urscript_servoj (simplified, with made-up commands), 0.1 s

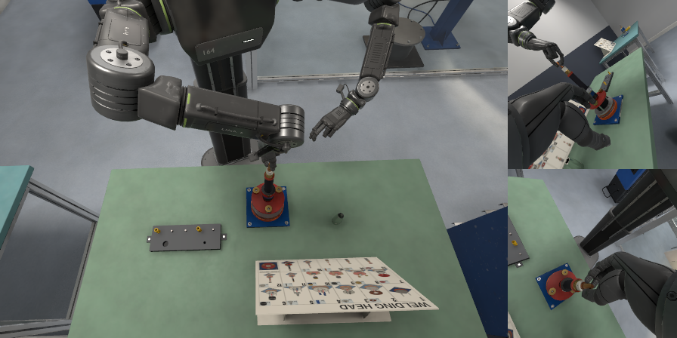R joints 105 13 -116 90 122 -75 -117, 454 -13 341, 34 2 -94, -94 -4 -34, 9, tips 13 29 105, 20 51 105, 5 50 105, -8 34 55, -18 33 50. L joints 15 78 -56 111 142 -32 -103, 342 227 201, 10 -37 -93, -24 89 -38, 59, tips 13 -4 104, 20 -75 105, 5 -75 105, -8 -34 56, -18 -33 50. Torso joints 858. Base. Camera 741 -161 936, -44 15 -89, 37 93 -2
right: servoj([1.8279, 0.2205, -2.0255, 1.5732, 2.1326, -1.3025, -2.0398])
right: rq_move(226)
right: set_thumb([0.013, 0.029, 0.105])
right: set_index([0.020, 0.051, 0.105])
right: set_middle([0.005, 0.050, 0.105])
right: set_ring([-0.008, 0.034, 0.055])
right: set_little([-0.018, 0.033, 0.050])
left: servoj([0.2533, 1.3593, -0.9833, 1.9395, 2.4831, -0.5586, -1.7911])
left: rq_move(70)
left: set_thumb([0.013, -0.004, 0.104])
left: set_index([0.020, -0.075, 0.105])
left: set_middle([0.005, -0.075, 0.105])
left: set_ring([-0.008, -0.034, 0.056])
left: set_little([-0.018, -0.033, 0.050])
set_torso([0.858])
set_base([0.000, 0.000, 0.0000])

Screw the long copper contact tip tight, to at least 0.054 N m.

right: servoj([1.8330, 0.2113, -2.0305, 1.5770, 2.1216, -1.3068, -2.0699])
right: rq_move(252)
right: set_thumb([0.013, 0.034, 0.105])
right: set_index([0.020, 0.047, 0.105])
right: set_middle([0.005, 0.045, 0.105])
right: set_ring([-0.008, 0.033, 0.055])
right: set_little([-0.018, 0.033, 0.049])
left: set_thumb([0.013, -0.003, 0.104])
left: set_middle([0.005, -0.074, 0.105])
set_base([0.000, 0.000, 0.0001])
